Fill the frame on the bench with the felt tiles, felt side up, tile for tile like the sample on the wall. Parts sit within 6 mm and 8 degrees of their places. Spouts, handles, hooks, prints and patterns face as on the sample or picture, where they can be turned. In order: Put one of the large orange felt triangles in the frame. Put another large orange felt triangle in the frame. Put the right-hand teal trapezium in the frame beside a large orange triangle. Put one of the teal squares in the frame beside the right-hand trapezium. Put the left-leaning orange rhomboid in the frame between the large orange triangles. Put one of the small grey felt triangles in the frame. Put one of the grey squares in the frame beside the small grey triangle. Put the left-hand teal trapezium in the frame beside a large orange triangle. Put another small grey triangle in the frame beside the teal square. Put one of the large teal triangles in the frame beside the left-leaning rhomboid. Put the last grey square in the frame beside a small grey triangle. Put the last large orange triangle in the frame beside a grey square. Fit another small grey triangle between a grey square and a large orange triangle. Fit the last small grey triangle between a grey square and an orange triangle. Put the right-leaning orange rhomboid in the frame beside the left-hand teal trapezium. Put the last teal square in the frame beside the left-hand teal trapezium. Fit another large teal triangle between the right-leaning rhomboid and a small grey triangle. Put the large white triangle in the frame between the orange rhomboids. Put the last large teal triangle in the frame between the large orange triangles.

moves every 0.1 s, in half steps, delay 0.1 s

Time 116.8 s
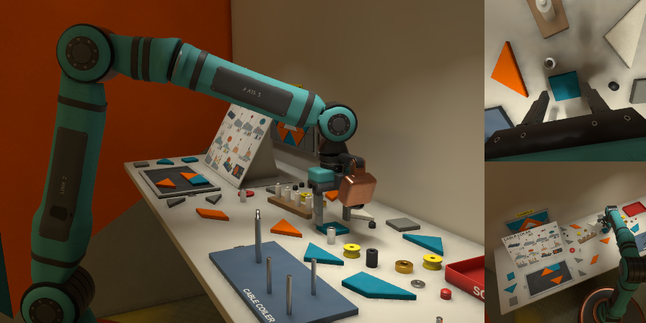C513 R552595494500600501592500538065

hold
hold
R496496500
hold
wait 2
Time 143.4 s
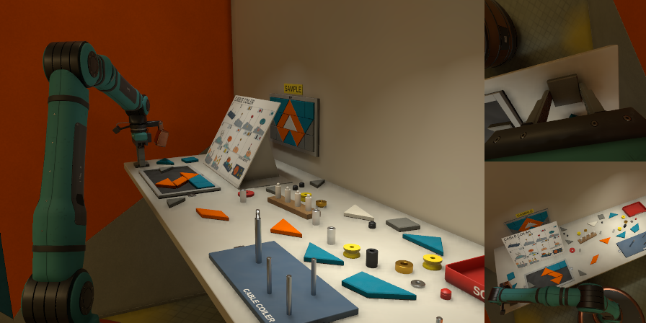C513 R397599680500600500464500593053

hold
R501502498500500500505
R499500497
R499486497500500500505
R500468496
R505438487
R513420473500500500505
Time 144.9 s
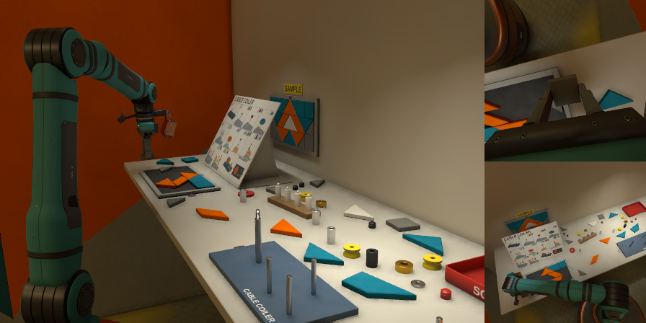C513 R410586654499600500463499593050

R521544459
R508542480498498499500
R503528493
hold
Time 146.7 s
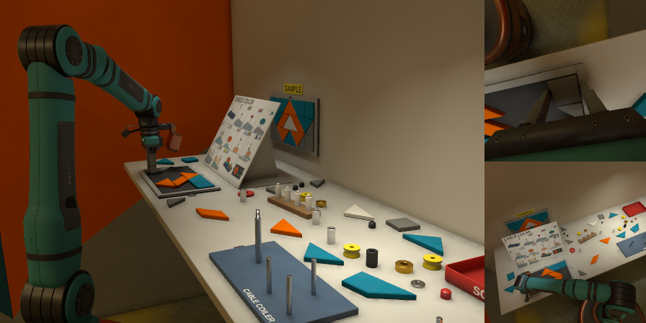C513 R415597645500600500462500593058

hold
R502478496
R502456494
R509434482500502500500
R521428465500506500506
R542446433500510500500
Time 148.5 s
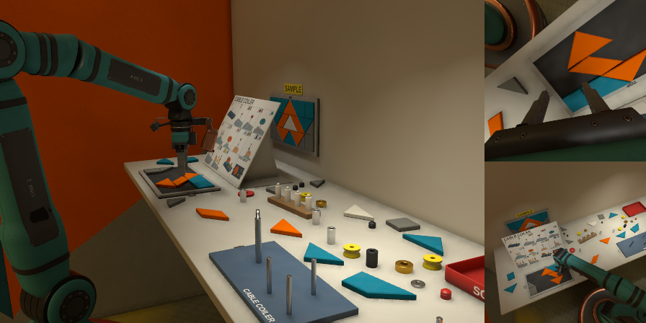C513 R454585583499600501499499600064

R587500362498522498500
R586500363498524498500
R588500362498524498500
R588498362498524498500
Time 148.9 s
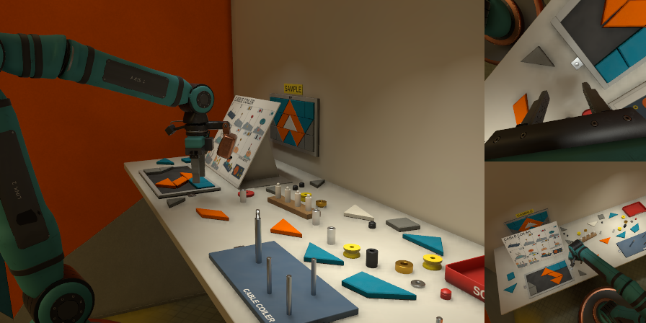C513 R469585560499600501512499599064

R587498360498524498500
R586498360498524498500
R588498362498524499500
R588498361498524499500
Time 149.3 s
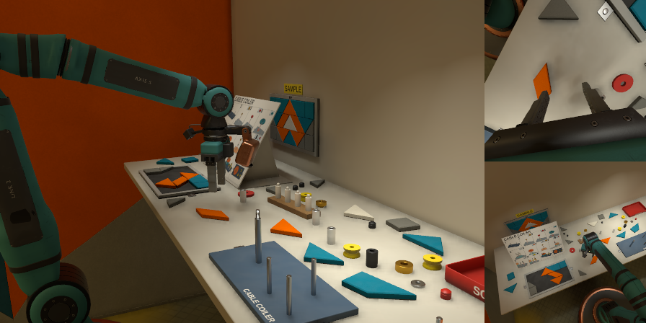C513 R484585536499600501527499596064

R588498361497524499500
R586500361497524499500
R586500360497524499500
R588500361497524499500
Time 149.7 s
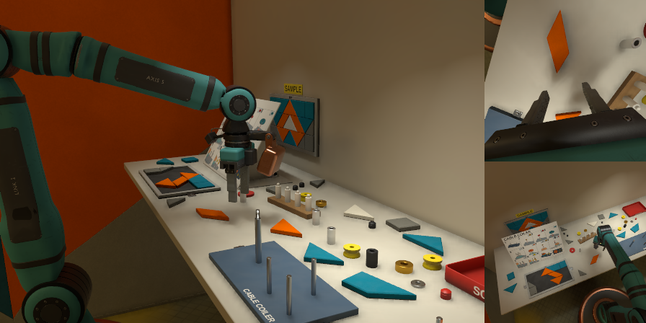C513 R499585513500600501540499592064

R589498362497522499500
R587498361497522499500
R586500361497524499500
R588498361497524499500
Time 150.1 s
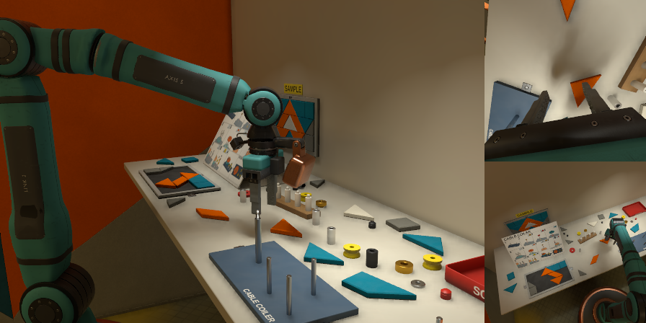C513 R514585490499600501552499585064

R588498362497524499500
R588498362499524498500
R587500361499524498500
R588500362499524498500
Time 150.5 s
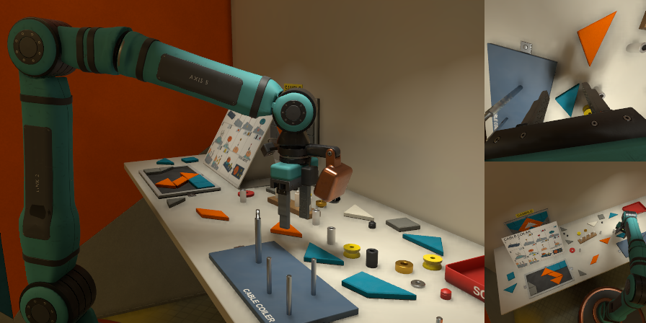C513 R529585466499600501564500577064

R588500362497524500500
R586498364497524500500
R582502368497522500500
R570518388499518499500
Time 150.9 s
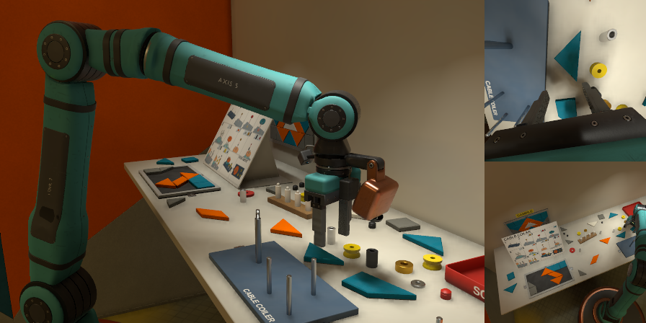C513 R544585443499600501575500567064

R555538413498514499500
R532548446498510499500
R515548474
R504532491
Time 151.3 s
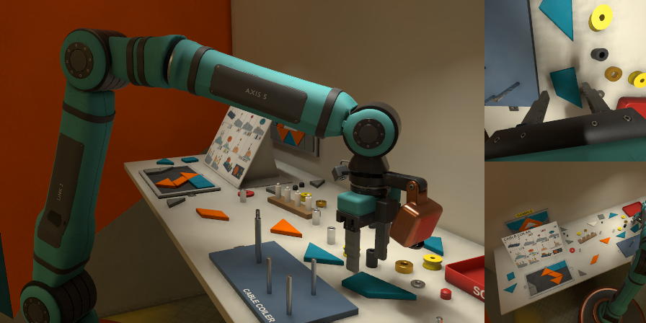C513 R554590426500600500580500559064

hold
hold
hold
hold
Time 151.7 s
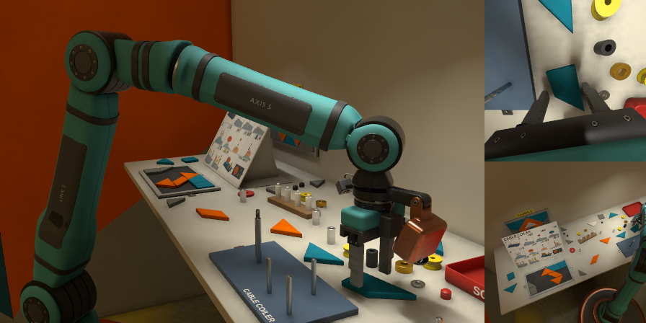C513 R555595425500600500581500559064

hold
hold
R496496502
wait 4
R498508499500498500500
R498518499500496500495
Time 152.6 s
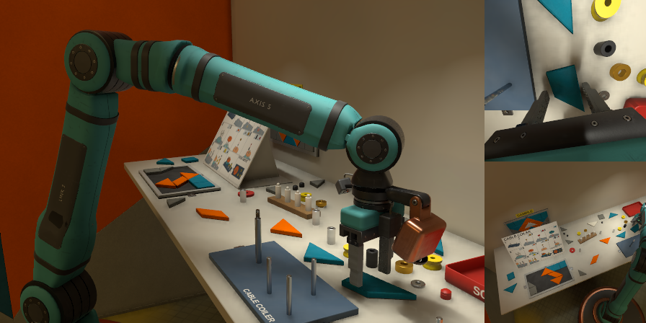C513 R555595426500600500581500559064

R500524500
R500520500500496500495
R499512502501498498495
R497506500501500498495
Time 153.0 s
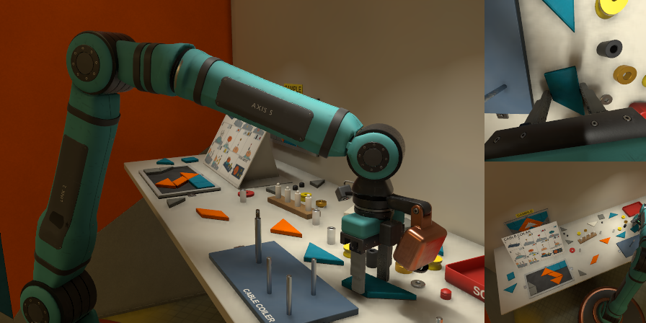C513 R555599425500600500580500560057

R497504500
R497504500500500500495
hold
R497504500500500500495
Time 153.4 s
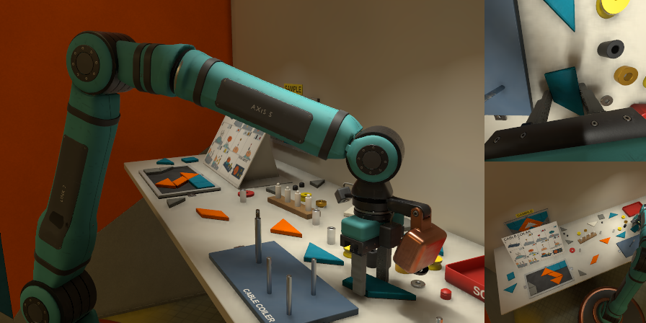C513 R555599425500600500580500560052

hold
R497500500500500500495
R498484499
R496462502500500500505
R488432516
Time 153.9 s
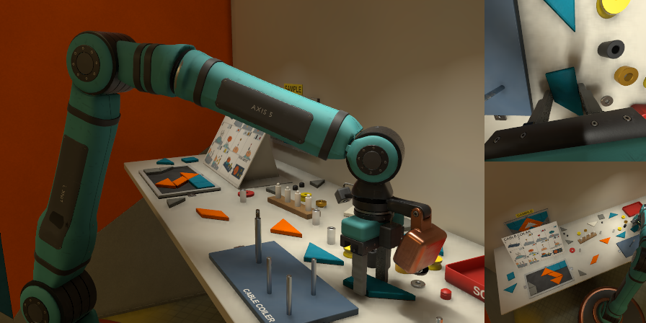C513 R555599425500600500580500561049

R477416537500502500505
R460430575
R444458608500504500505
R432482634500504500500
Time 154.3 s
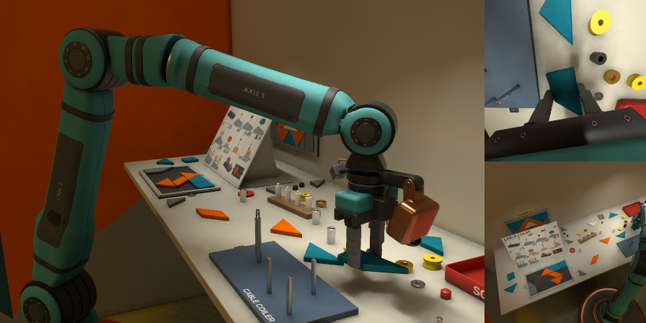C513 R552588431500600500580500560047

R424494643500506500500
R423496647500506500505
R422498646
R424498647502504501500
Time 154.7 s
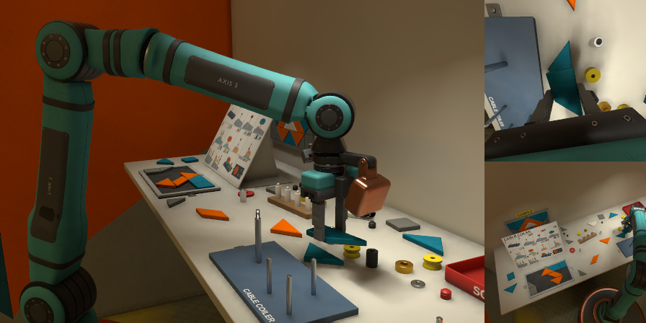C513 R540586455500600499582500557047

R423498646503504499500
R424498647503506499500
R424496649
R423496648502506501500
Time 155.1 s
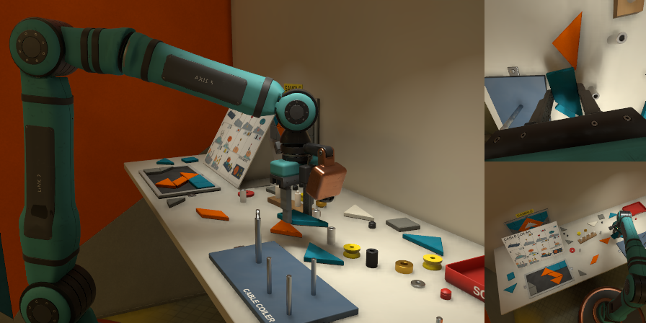C513 R528586480500600499583500555046

R424496649
R424498648502506501500
R422498650
R422498649502506501500
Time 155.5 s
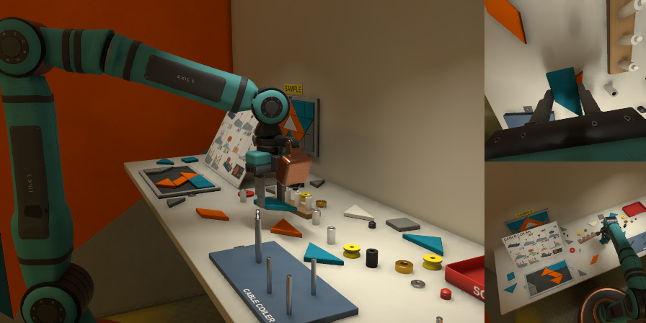C513 R515586505500600499585500553046

R423498650
R425496648502506501500
R425498648
R424496648503506499500
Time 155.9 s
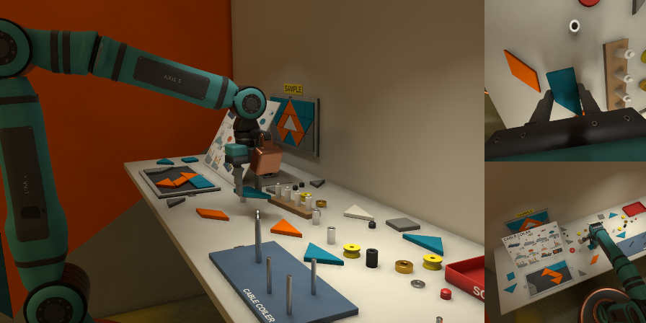C513 R502586531500600499587501550046

R422498649
R423498650503506499500
R425498650
R426498651502506501500
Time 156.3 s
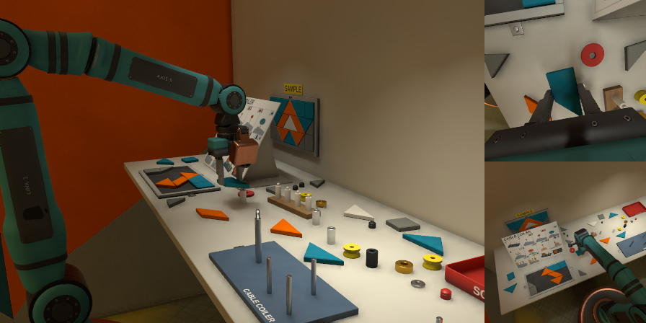C513 R487586559501600499588500547046

R425498651
R424498650502506501500
R424496650
R424498648504506502500
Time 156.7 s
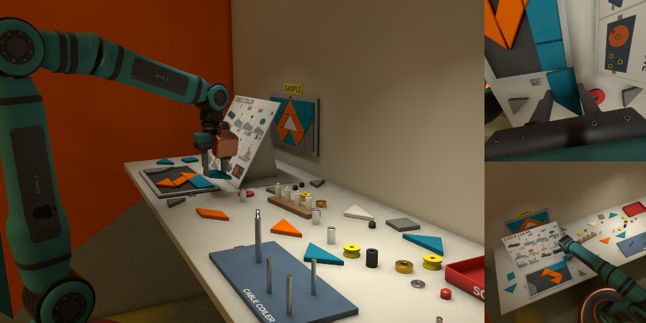C513 R476586582501600499589500545046

R425498648
R424498650501504503500
R425498650501504503500
R424498650501506503500
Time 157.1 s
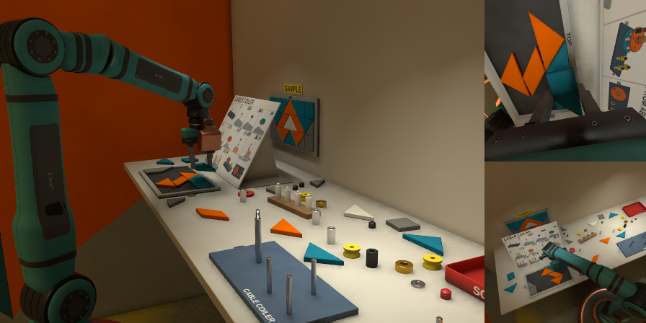C513 R463586607501600500591500542046

R427500645502506501500
R436512625
R451528599
R471542559502502501500
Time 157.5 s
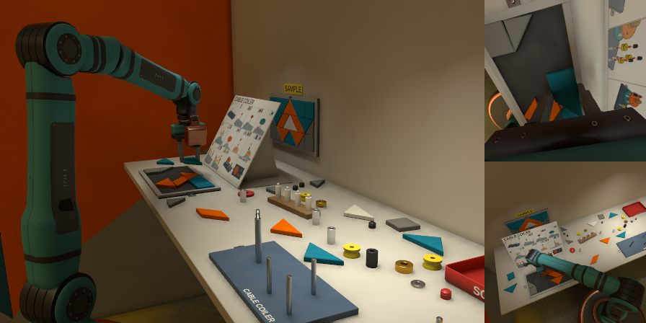C513 R451586631500600499592500539046

R488546529
R497532507
hold
hold
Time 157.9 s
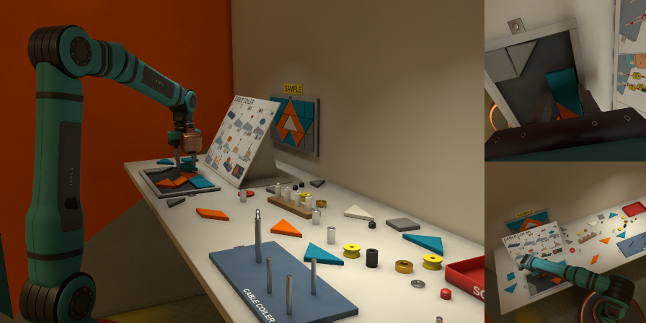C513 R447594639500600500592500538046

hold
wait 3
R502498496
hold
hold
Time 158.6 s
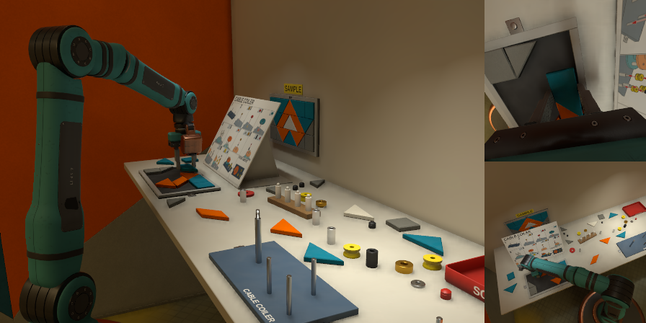C513 R447594639500600500592500538046

hold
R500504500502498501500
R500510500502496501500
R500514500
R501512498
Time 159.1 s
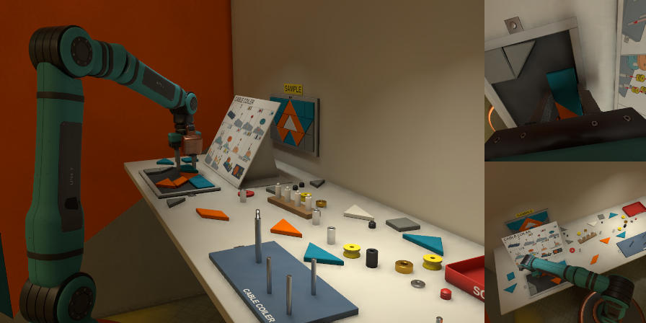C513 R447595639500600500592500539046

hold
R499504497500500500511
hold
hold
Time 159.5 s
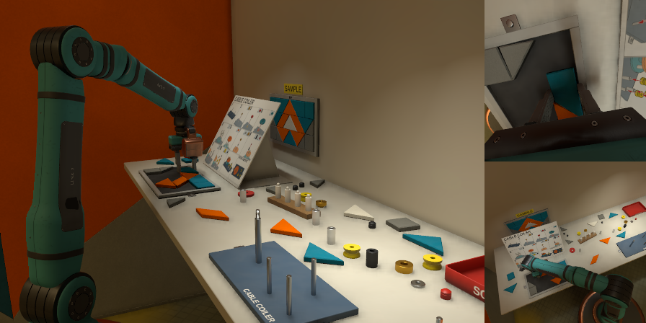C513 R448597639500600500592500540051

hold
hold
hold
R501476498
R501452494
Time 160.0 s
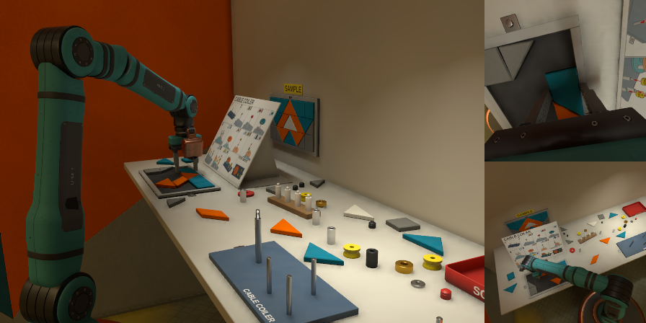C513 R447597639500600500592500540058

R503418477
R508400456500500500504
R517408416
R526430380
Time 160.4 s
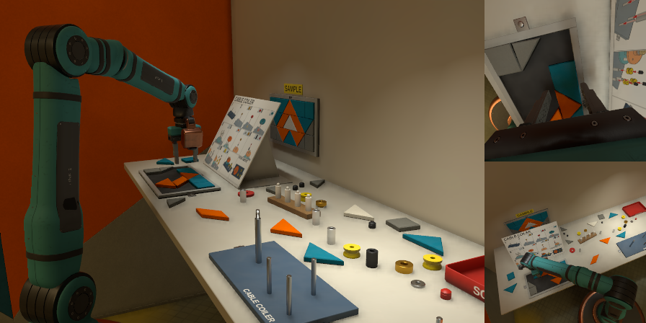C513 R448586637500600500592500540062

R537460355
R546482345
R555494345502506501500
R564500349505514502500
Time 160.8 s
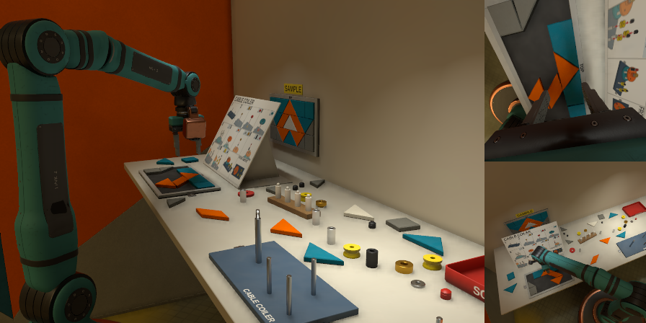C513 R454577615500600500592500540062

R577500357510530502500
R590500368516544504500
R605500382518556502500
R621498399522560502500
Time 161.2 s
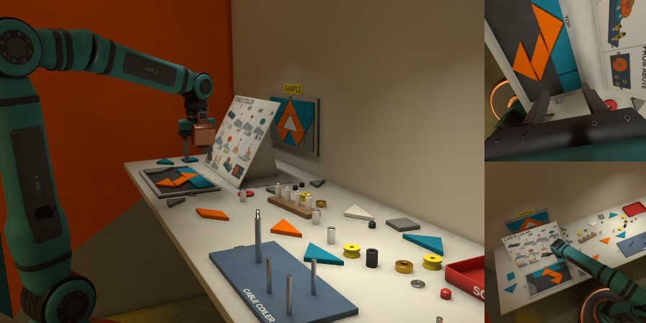C513 R466578590498600506596500527062

R641498420522562500500
R654498444522564498500
R664498470522564496500
R668500495522562494500
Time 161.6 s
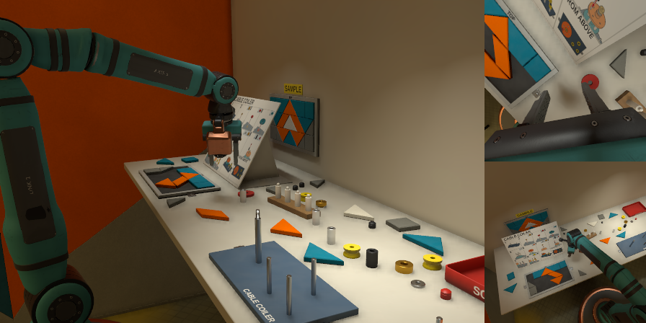C513 R488577575501598520600501491062

R670498517519552492500
R666498534514540492500
R661498549509524495500
R657500561
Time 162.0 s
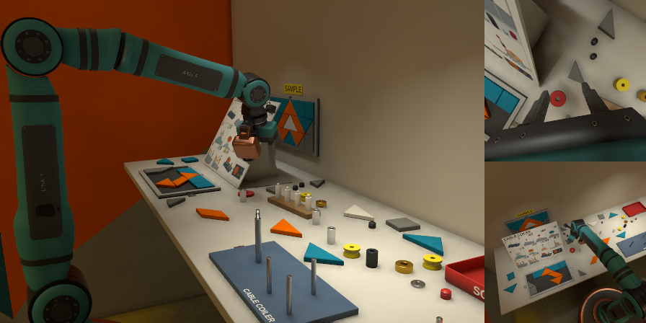C513 R517577576512595529592501460062

R652510570
R642524573
R618554567
R590578556
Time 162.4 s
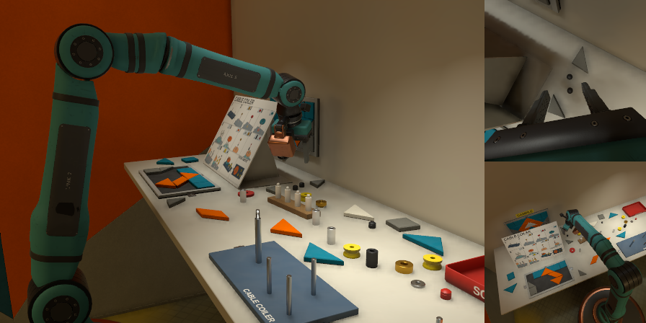C513 R543579587514594530590501456062

R553582536
R525566519
R505538506
hold
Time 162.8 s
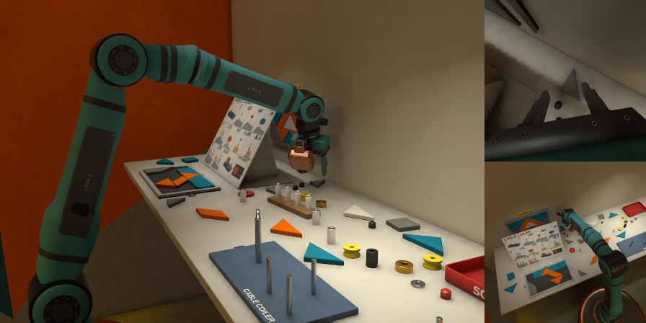C513 R556592595514594530590501456062

hold
R498498501
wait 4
R496496502
hold
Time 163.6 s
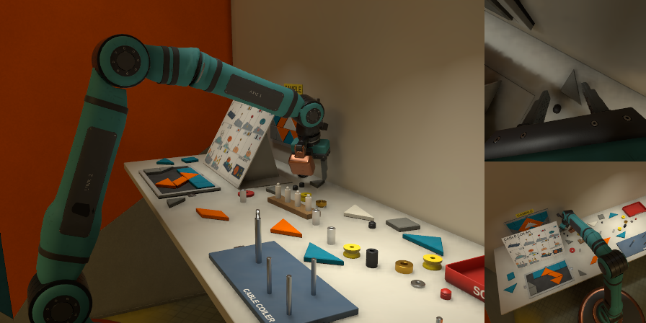C513 R556594595514594530590500456062

hold
hold
R496508500
R496520500500502500500
R496524500
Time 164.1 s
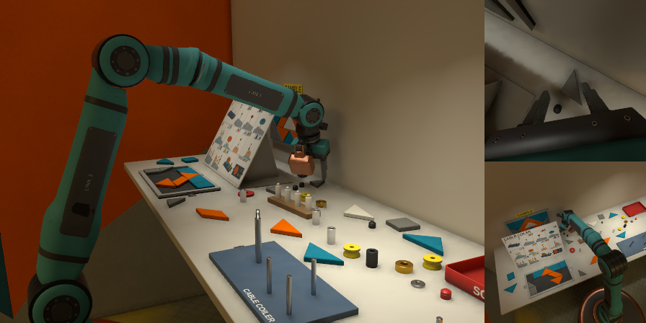C513 R555594595515594530590500456062

R496522502
R498514501
R498508501
R497502499
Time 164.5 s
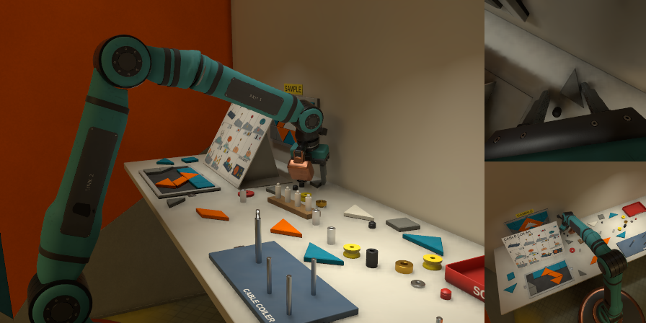C513 R555598596515594530589501455062

hold
R497498499499500498479
hold
hold
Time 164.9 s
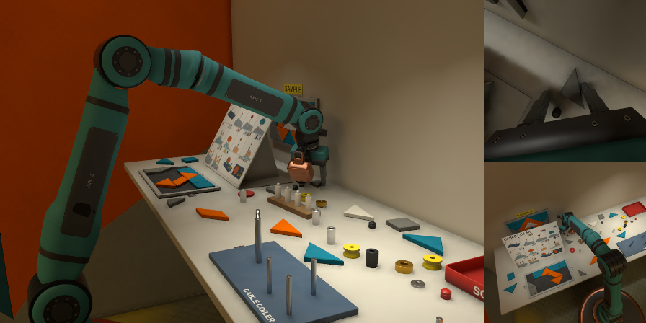C513 R555599595515594530589500455054

hold
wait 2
R498496501500500500496
hold
R498498501500500500496
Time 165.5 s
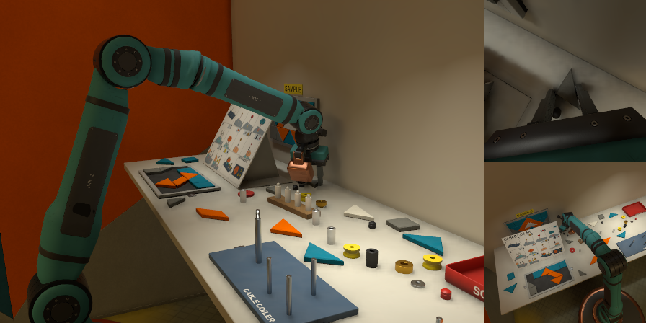C513 R555599596515594530589500455038

R497498499
R497486499500500500496
R497466499500500500505
R492436493500496500500
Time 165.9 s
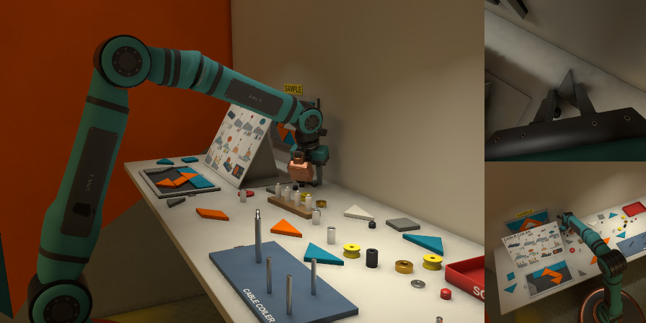C513 R555597596515594530589500455036

R478408482500488500505
R450396462500474500500
R418402439500456500505
R387428424500442500500
